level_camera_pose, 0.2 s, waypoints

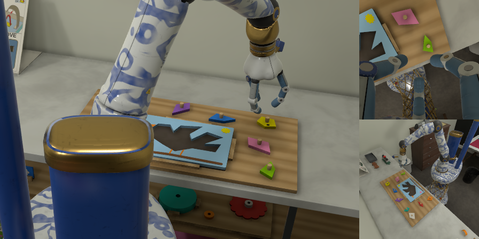R 246 630 1100, 16 98 10, 44 2 -90, 39, tips 0 -28 146, 24 14 147, -24 13 147. Base. Camera 1643, 3 53 85, 100 -6 0
R561657525516598510544502410039t500500500i500500500m500500500 B500500500

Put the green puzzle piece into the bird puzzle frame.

R566659521526596498538488408040
